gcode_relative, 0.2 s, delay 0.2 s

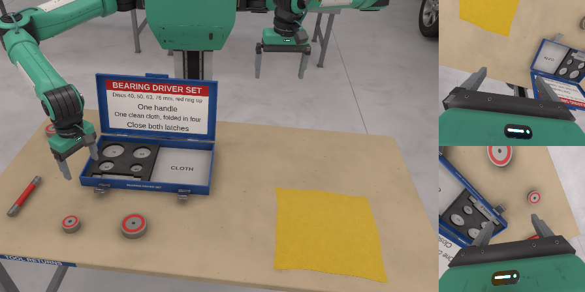R 684 -295 177, -1 0 -100, 83 -56 -1, 85. L 546 253 395, 0 0 -100, 0 -100 0, 110. Base. Camera 1423 41 876, -76 5 -65, 3 100 3

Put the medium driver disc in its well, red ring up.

T1 G91 G1 X25.8 Y-13.9 Z-20.4 A0.4 B-0.1 C-15.2 S80.0
